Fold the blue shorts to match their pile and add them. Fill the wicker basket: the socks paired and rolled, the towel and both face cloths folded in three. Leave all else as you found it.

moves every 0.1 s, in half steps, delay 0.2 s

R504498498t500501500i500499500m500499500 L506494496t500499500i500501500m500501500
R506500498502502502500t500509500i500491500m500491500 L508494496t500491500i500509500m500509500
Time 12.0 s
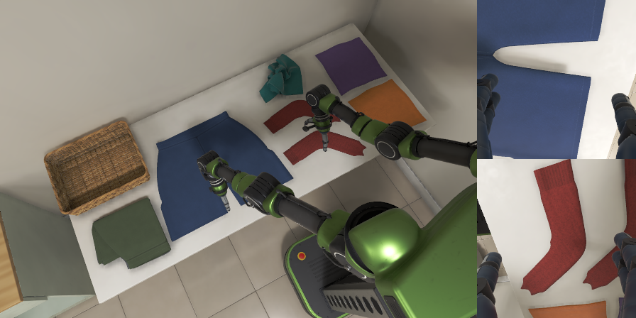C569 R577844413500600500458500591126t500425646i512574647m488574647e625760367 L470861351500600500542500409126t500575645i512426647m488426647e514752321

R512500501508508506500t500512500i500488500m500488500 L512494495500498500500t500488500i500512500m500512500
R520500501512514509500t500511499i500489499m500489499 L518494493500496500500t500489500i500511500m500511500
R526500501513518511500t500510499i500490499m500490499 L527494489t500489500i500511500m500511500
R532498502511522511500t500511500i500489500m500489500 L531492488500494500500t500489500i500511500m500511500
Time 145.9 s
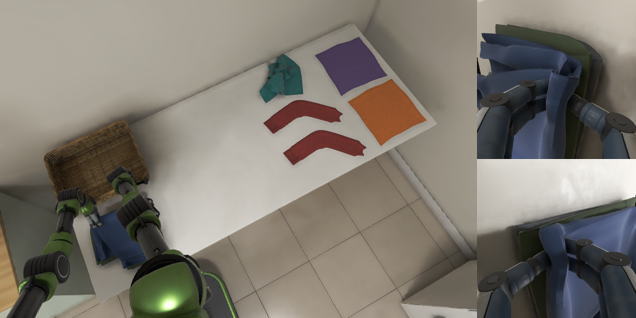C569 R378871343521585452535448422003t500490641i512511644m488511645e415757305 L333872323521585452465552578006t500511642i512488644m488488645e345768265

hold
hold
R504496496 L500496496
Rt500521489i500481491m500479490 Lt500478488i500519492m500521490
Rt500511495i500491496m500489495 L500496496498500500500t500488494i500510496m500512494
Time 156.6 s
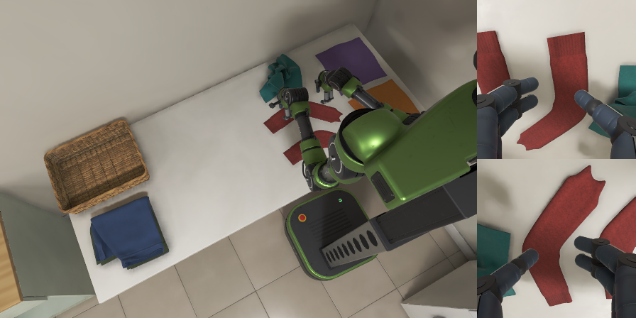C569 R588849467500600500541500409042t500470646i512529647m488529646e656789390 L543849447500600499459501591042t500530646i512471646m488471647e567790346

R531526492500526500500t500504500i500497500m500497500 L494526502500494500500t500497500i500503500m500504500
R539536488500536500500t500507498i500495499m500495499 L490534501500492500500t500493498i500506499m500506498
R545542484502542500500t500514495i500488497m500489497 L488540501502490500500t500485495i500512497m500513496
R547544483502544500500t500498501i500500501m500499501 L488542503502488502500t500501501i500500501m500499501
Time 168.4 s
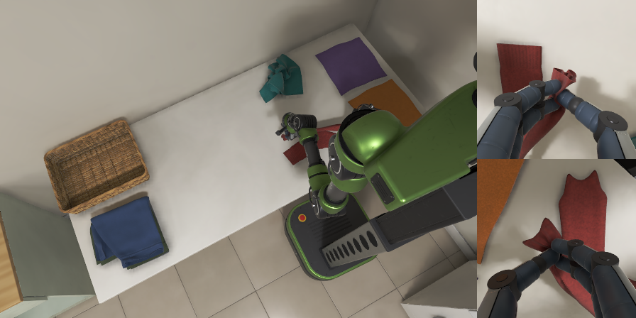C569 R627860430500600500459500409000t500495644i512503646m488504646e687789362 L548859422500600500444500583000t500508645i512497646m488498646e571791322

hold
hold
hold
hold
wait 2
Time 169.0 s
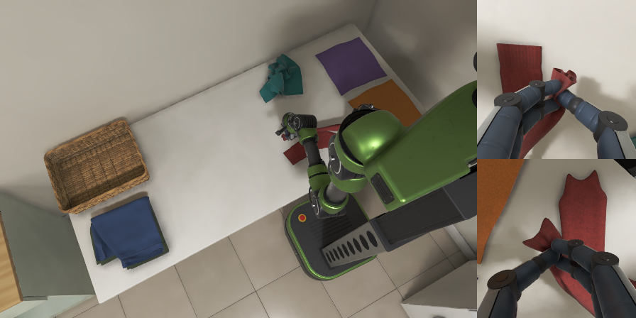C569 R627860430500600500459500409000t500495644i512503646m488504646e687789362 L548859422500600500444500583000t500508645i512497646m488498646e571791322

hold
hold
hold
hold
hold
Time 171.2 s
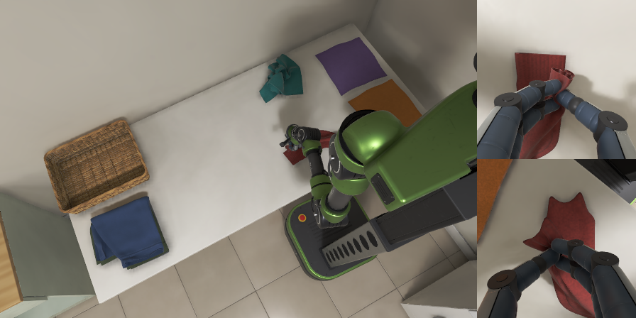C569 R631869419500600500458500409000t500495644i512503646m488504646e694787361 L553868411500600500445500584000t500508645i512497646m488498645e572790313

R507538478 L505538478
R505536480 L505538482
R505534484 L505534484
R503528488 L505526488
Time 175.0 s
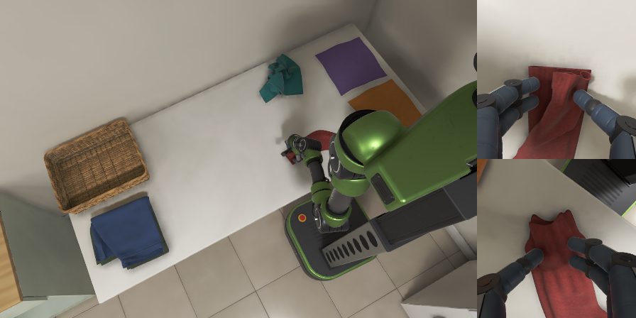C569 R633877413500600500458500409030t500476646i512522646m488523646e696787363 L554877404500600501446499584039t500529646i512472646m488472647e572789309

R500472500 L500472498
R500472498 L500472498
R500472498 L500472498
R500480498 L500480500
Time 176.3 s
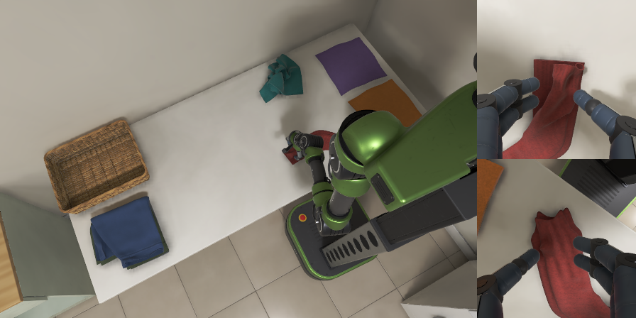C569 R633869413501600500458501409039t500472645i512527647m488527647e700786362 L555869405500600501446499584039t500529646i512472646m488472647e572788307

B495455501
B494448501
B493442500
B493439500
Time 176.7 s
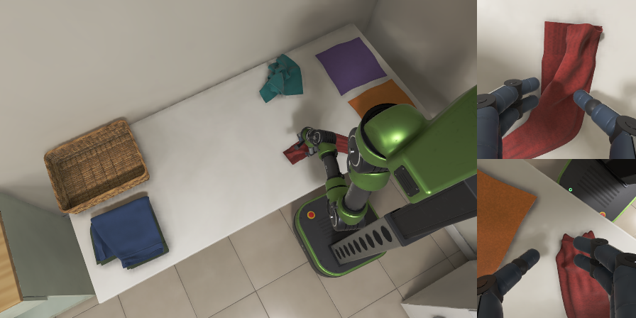C569 R649869418500600500458500409039t500472645i512527647m488527647e713786366 L571869410500600501445499584039t500529646i512472646m488472647e586789311

B493438501
B493439501
B494441500
B494445500
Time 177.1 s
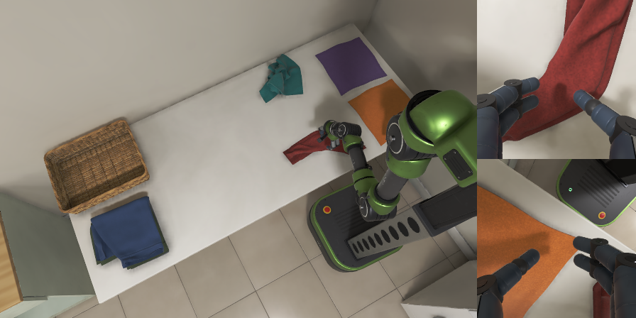C569 R675869426500600500458500409039t500472645i512527647m488527647e738786374 L597869417500600501445499584039t500529646i512472646m488472647e611788319

B495452500
B496461501
L496500498 B497471501
B498482500
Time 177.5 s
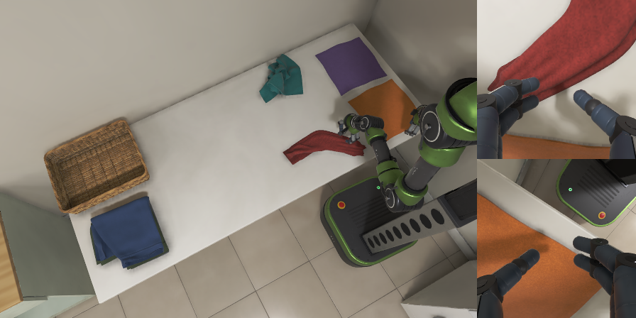C569 R697869434500600500458500409039t500472645i512527647m488527647e761786381 L619868425499600501445499584039t500529646i512472646m488472647e634788326

B499493500
hold
hold
hold
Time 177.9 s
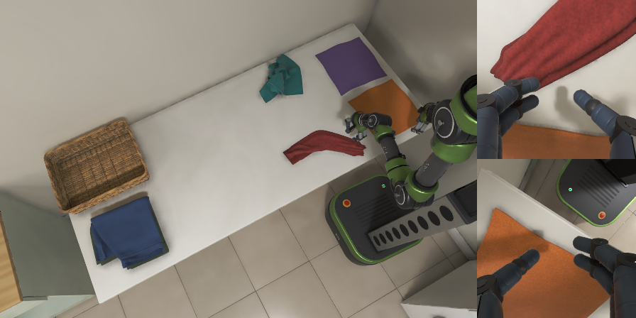C569 R703869435500600500458500409039t500472645i512527647m488527647e769786385 L625869427500600501445499584039t500529646i512472646m488472647e642788329

hold
hold
R507498510500498500500 L508500496500496500500t500499500
R509494523500494500500 L511502489500488502500t500495499i500502500m500503500
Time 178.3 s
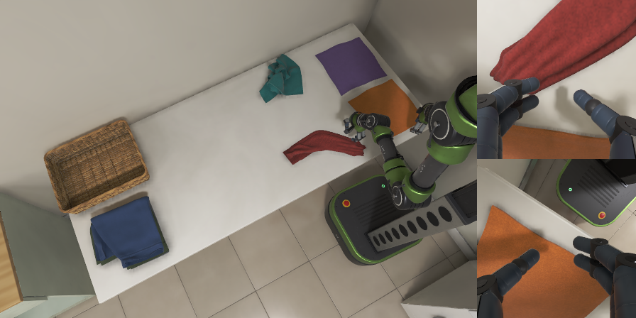C569 R702869435500600500458500409039t500472645i512527647m488527647e769786384 L624869426500600501445499584039t500529646i512472646m488472647e642788329

R512490541500490500500 L517506479502480502500t500499500m500502500
R517486555500486500500 L522508473502474502500
R520486565502484500500 L528508469502470502500t500501500
R524484567502482500500 L530508470502466502500
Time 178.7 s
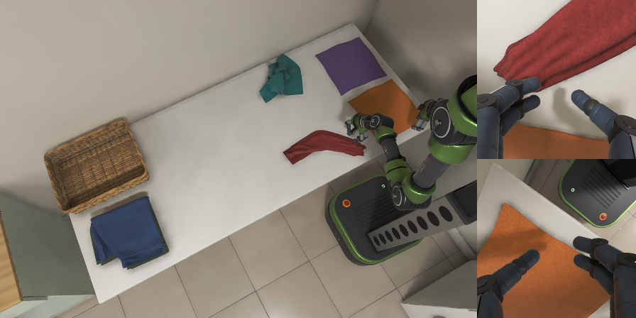C569 R704868440500600500462500407039t500472645i512527647m488527647e768786382 L626869424499600501439498579035t500526645i512474646m488474647e641788328

R524484569502482500500 L530508470502466504500
R524484569502482500500 L530508472502466504500
R522484569502482500500 L530508472502468502500
R522484569500482500500 L530508472502468502500
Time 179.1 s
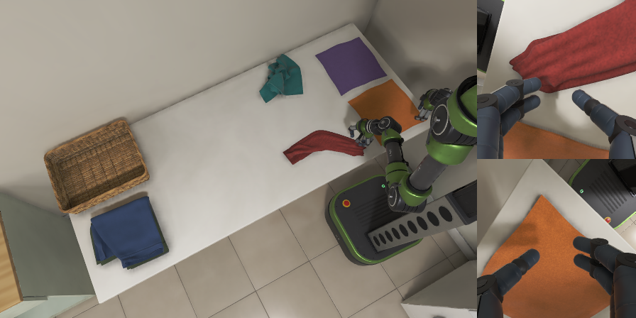C569 R708865452500600500472500404039t500472645i512527647m488527647e762786377 L631871419497600502424496565036t500527645i512474646m488474647e637788326

R522484567500482500500 L528508471502466502500
R522486567502484500500 L528508471502468504500
R519488555502486500500 L523508475500474502500
R514490541502490500500 L517506481500480502500
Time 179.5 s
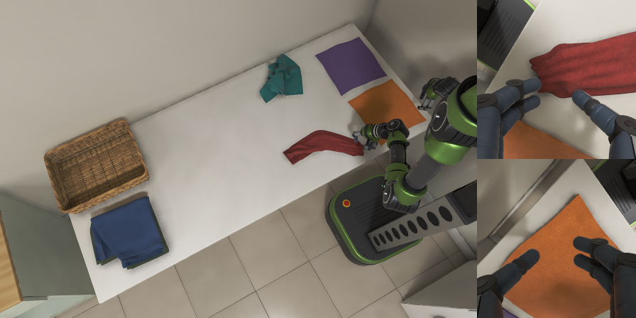C569 R712862465500600499483499401039t500472645i512527647m488527647e755788376 L636872414495600503413494548036t500527645i512474646m488474647e633787326

R509494523 L511502491
hold
hold
L500500498
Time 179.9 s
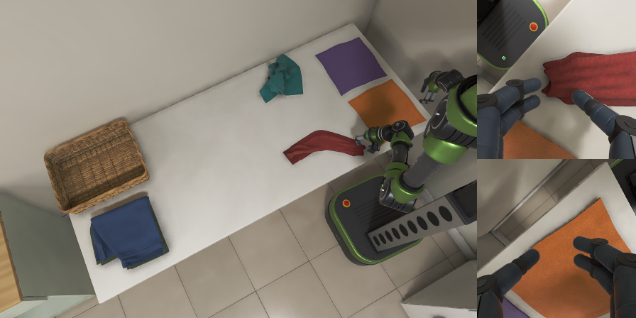C569 R714861472500600500489500401039t500472645i512527647m488527647e750789378 L639873411493600503408492538036t500527645i512474646m488474647e630788328

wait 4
R498498498 L500500498
hold
hold
hold
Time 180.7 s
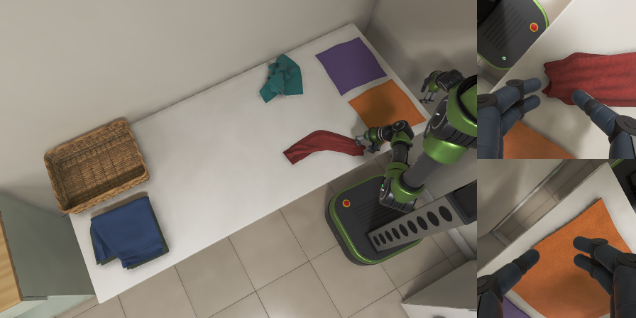C569 R714861472500600500489500401039t500472645i512527647m488527647e750789378 L639873411493600502408493538036t500527645i512474646m488474647e630788328

L498506498
L496514498502500502500
L494522498
L494526498502500504500
L494528498
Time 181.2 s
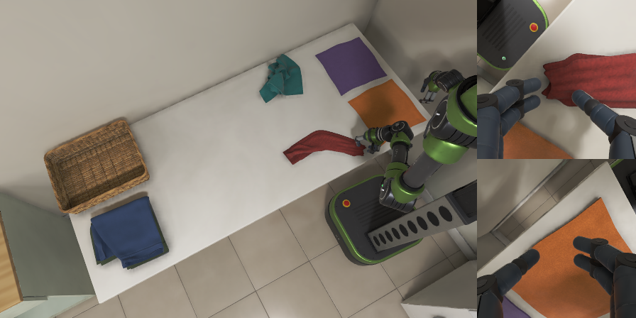C569 R714861472500600500489500401039t500472645i512527647m488527647e750789378 L639874411493600503408492538036t500527645i512474646m488474647e630788328

L496530498502500502500
L496528500
L498522500
L500512500
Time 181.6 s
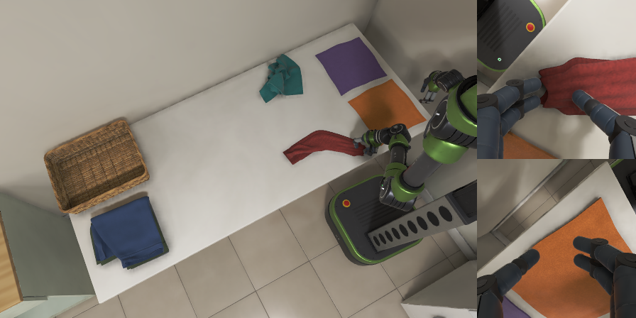C569 R714861472500600500489500401039t500472645i512527647m488527647e750789378 L638880411491600503408490538036t500527645i512474646m488474647e631788330

Li500499501
hold
R500500500 Li500497501
Li500497502m500499501
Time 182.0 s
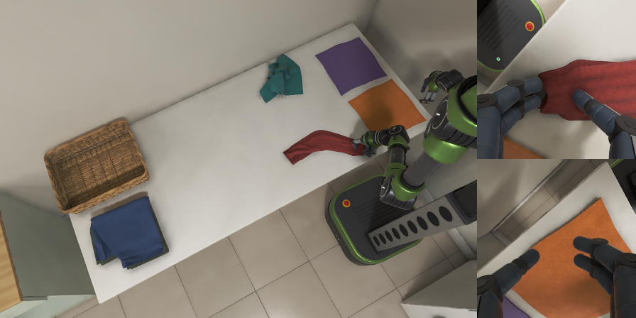C569 R714861472500600500489500401039t500472645i512527647m488527647e750789378 L638882411491600504408490538035t500527645i512476645m488475646e631788331

Lt500496500i500501501m500503500
L496506500t500495500i500503501m500504500
Lt500495500m500505500
L494506500t500495500i500503501m500504500
L494506500t500495500i500503501m500504500
L494506500t500495500m500504500
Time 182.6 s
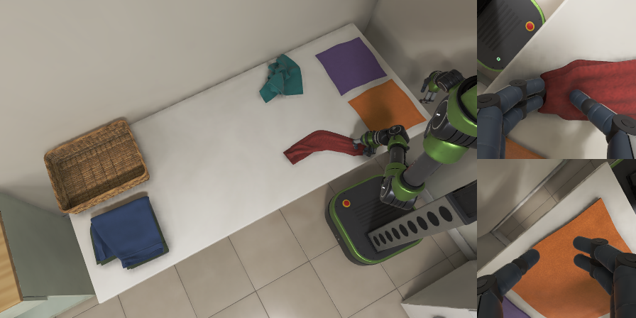C569 R714861472500600500489500401039t500472645i512527647m488527647e750789378 L638882411491600504408491538028t500523645i512479645m488478646e632789331

L494504500t500495500i500502501m500504500
L494504500t500495500i500502501m500504500
L494504500t500495500i500502501m500504500
L494506500t500495500i500503501m500504501
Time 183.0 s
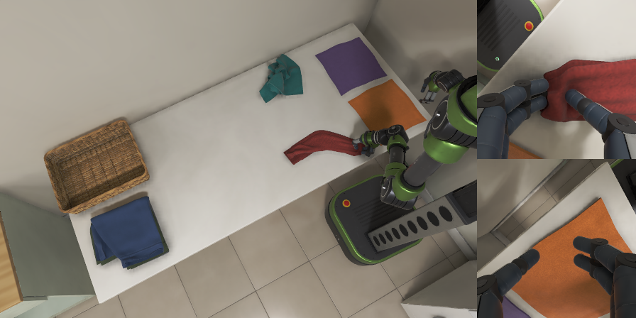C569 R714861472500600500489500401039t500472645i512527647m488527647e750789378 L637882411491600504408490538018t500518646i512483645m488483646e632789331

L494506500t500495500i500503501m500504501
Lt500495500i500503501m500505500
L496506500t500495500i500504501m500506500
Lt500499500i500504501m500506500
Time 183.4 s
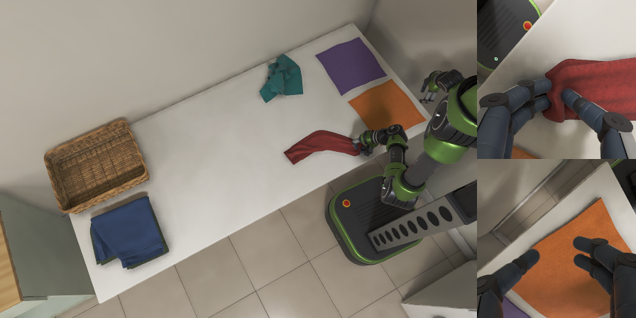C569 R714861472500600500489500401039t500472645i512527647m488527647e750789378 L636882412491599504408490538010t500513646i512486646m488487647e632789330

L498506498t500501500i500505500m500506500
Li500505500m500507499
Li500505500m500507499
Li500505500m500506499
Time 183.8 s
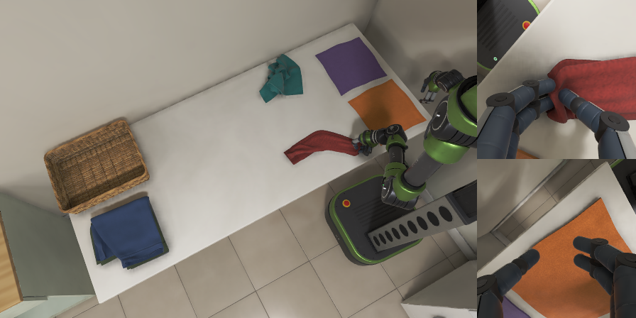C569 R714861472500600500489500401039t500472645i512527647m488527647e750789378 L635882412491599504408490538002t500511646i512491647m488492647e633789330

Li500505500
Li500506500
Lt500493497i500505497m500508496
Lt500481491i500513493m500517492
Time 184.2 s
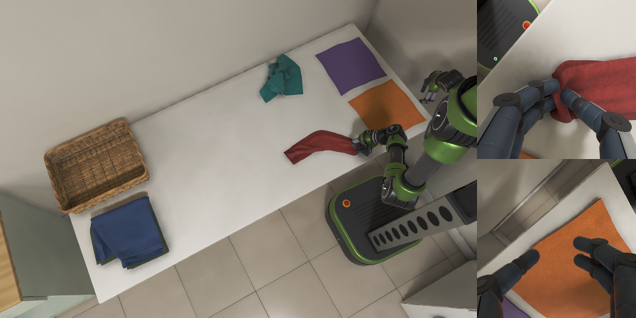C569 R714861472500600500489500401039t500472645i512527647m488527647e750789378 L635882412491599504408490538000t500513646i512496647m488496648e633789330

Lt500471483i500521487m500525486
Lt500469481i500523486m500526484
L500502496
L498496498498500496500
L496490498497500490500
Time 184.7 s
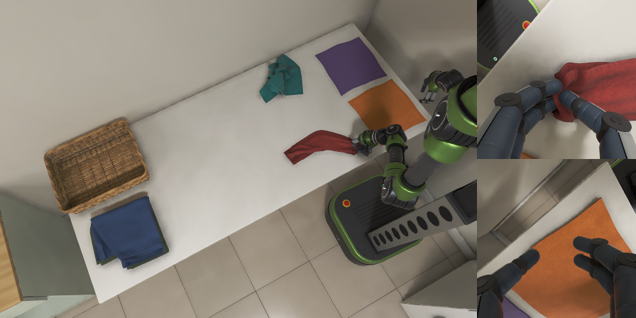C569 R714861472500600500489500401039t500472645i512527647m488527647e750789378 L635882412491599504408490538000t500511644i512498646m488498647e633789330

L492480502493500484500
L490474503491500479500
L488474505489500475500
L484476507488500471500
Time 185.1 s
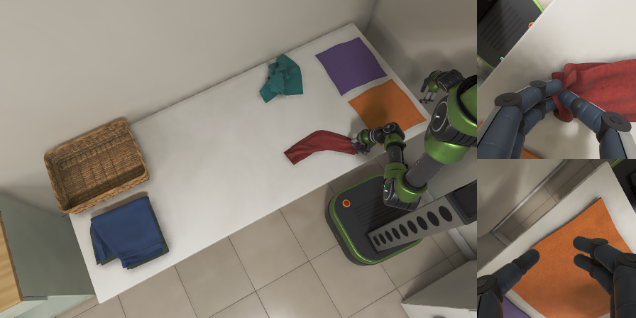C569 R714861472500600500489500401039t500472645i512527647m488527647e750789378 L634880412497600501408497538000t500510644i512498646m488498647e634788329

L479480509488500471500
L477482509490500471500
L475486509490500471500
L475492509488500471500
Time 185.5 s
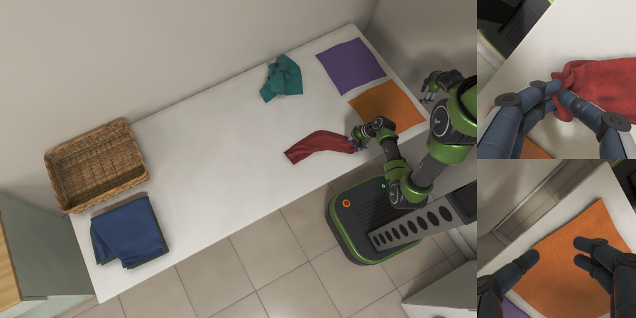C569 R714861472500600500489500401039t500472645i512527647m488527647e750789378 L632876413515599494409516537000t500510644i512498646m488498647e639789329

L475496511488500471500
L477500511488500471500
L475504509490500471500
L477508509490500471500
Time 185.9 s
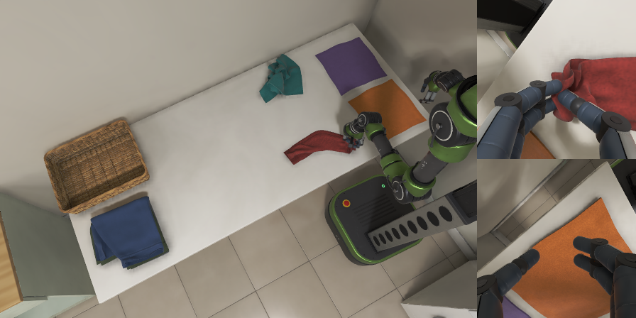C569 R714861472500600500489500401039t500472645i512527647m488527647e750789378 L628875415532594487413535535000t500510644i512498646m488498647e643790335

L478510507489500473500
L480510507489500475500
L484510505491500481500
L490508503495500488500
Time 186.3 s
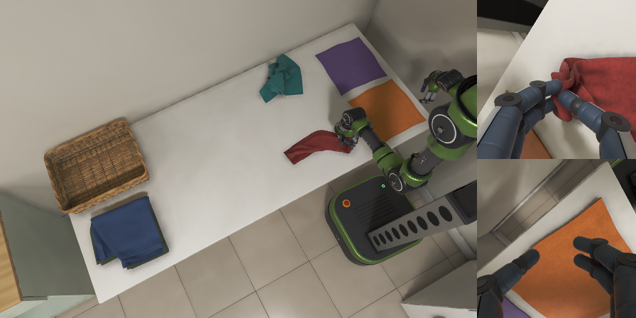C569 R714861472500600500489500401039t500472645i512527647m488527647e750789378 L624876417548586481421552532000t500510644i512498646m488498647e643791345

L496504502498500494500
hold
hold
L496500500498500498500
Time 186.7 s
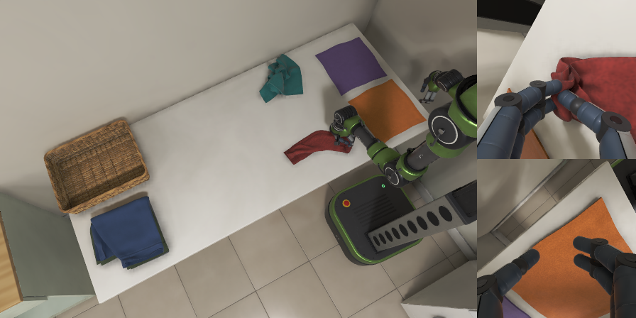C569 R714861472500600500489500401039t500472645i512527647m488527647e750789378 L622877417555581478425559531000t500510644i512498646m488498647e640791351

L490500501498500496500
L486500503498500496500
L488500503498500496500
L492500502
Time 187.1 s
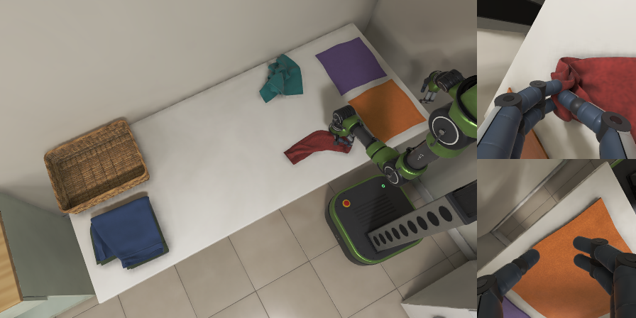C569 R714861472500600500489500401039t500472645i512527647m488527647e750789378 L621877418556580477426560530000t500510644i512498646m488498647e640791353

hold
hold
hold
hold
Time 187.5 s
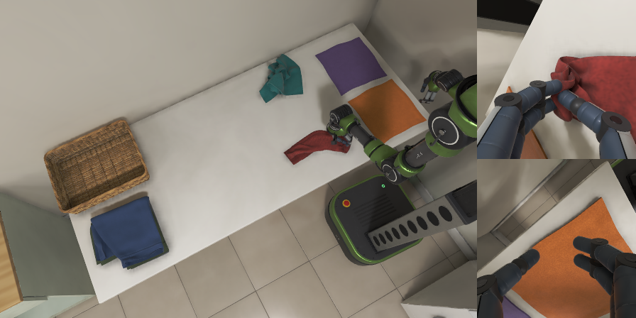C569 R714861472500600500489500401039t500472645i512527647m488527647e750789378 L620877418557579477427562529000t500510644i512498646m488498647e639791355

hold
Lt500475485i500519489m500522486
Lt500491495i500502497m500504495
Lt500514501i500479501m500480500
Lt500524502i500472501m500472500
Lt500527503i500470501m500470500
Lt500517501i500484500m500483500
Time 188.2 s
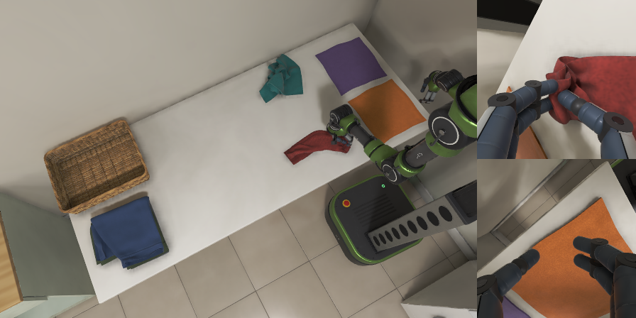C569 R714861472500600500489500401039t500472645i512527647m488527647e750789378 L620877418557579477427562529009t500515644i512488646m488489646e639791355

Lt500511500i500494500m500494500
Lt500510500
hold
Lt500509501
hold
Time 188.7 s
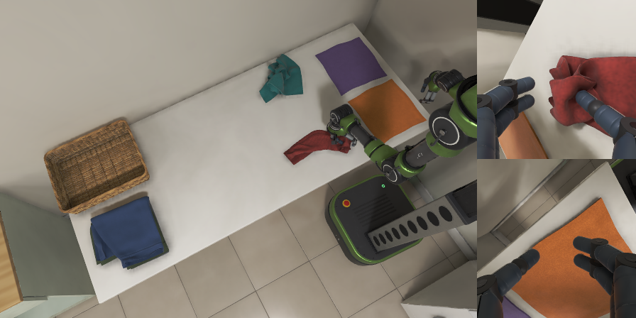C569 R714861472500600500489500401039t500472645i512527647m488527647e750789378 L620877418557579477427561530048t500532644i512467647m488467647e639791355

Lt500509502
L498502500
L494502502t500510502
L488500503
L484498505500500500500
L480492505502500504500
L480484507505500512500
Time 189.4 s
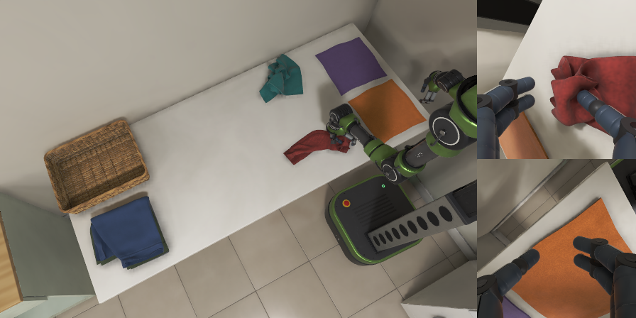C569 R714861472500600500489500401039t500472645i512527647m488527647e750789378 L619877419557579477427561530049t500533645i512467647m488467647e638791355

L482478505507500518500t500507501
L488474501509500523500t500503501
L496474500511500523500t500498500
L502476498511500523500t500493499
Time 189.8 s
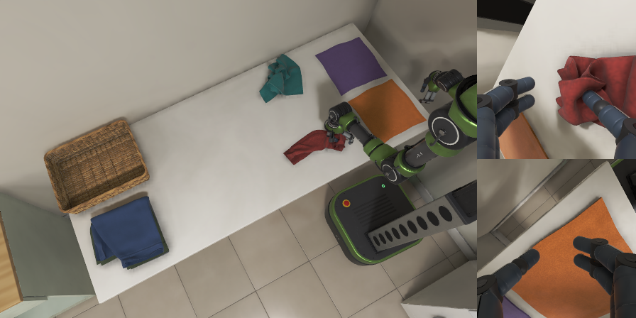C569 R714861472500600500489500401039t500472645i512527647m488527647e750789378 L615874420552583479423556531057t500541646i512467647m488467647e639792354

L506478496511500525500t500493499
L508482496509500525500t500495499
L510484495509500525500
L510486495511500523500
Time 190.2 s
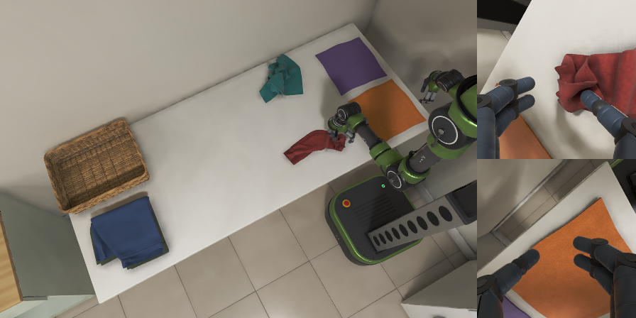C569 R714861472500600500489500401039t500472645i512527647m488527647e750789378 L614870421539591484416542534052t500536646i512467647m488467647e642791347

L512488493511500523500
L512492493511500525500
L514494493511500525500
L514498493511500525500
